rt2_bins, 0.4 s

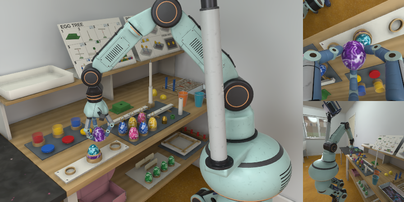R 364 330 115, -1 -1 -100, 79 61 -1, 49, tips 0 -33 146, 29 17 146, -27 16 146. Base. Camera -432 883 679, 62 -68 -41, -74 -67 0

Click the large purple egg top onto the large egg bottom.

0 131 149 115 128 128 128 194 128 128 128 128 128 128 128 128 128 128 128 128
